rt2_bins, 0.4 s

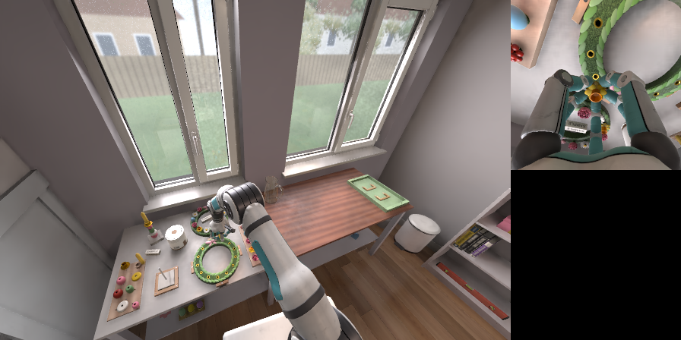R 656 199 75, 0 0 -100, 21 98 0, 29, tips 0 -22 146, 21 -7 146, 14 18 145, -13 19 145, -21 -7 146. Camera 28 165 964, 79 -22 -58, -26 -96 0

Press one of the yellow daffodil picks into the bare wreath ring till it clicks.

0 127 127 111 128 128 128 231 128 128 128 128 128 128 128 128 128 128 128 128 128 128 128
